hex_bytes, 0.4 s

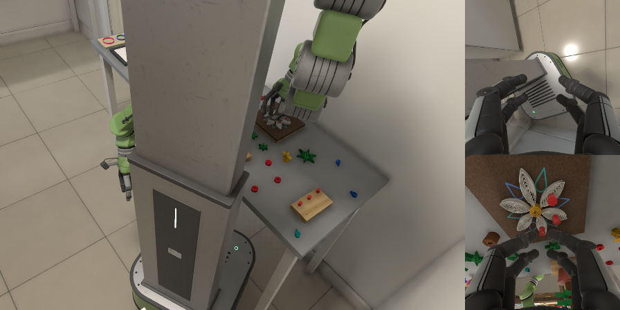R 247 788 955, -31 94 -15, 43 0 -90, 16, tips 18 -16 146, 18 16 146, -18 14 145, -18 -14 146. L -230 1031 734, 9 91 -41, -44 41 80, 50, tips 18 33 147, 18 -33 147, -18 -33 147, -18 33 147. Base. Camera 1630, 10 73 68, 99 -13 0

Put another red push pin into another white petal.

7FB9C86669086B2A31DB18007F680D80080580D80080E8088007F48038008008008008008009A1800800800800800800800800800800800800800800800
